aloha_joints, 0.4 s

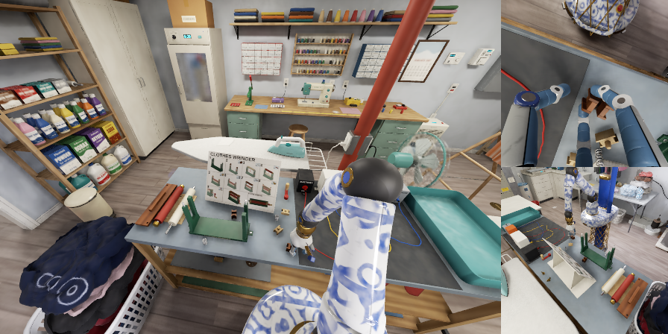R joints 11 37 12 129 -26 16 -54, 409 1 845, 0 0 -100, 20 98 0, 35, tips 0 -33 147, 19 9 151, -20 9 152. Torso joints 590. Base. Camera 25 163 1625, 77 11 -63, 14 -99 0
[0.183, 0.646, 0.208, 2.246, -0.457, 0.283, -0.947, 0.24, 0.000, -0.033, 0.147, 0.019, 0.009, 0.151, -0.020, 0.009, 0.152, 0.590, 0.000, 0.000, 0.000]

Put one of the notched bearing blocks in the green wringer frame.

[0.201, 0.544, 0.262, 2.250, -0.368, 0.382, -0.894, 0.14, 0.000, -0.033, 0.147, 0.011, 0.007, 0.149, -0.011, 0.008, 0.150, 0.590, 0.000, 0.000, 0.000]
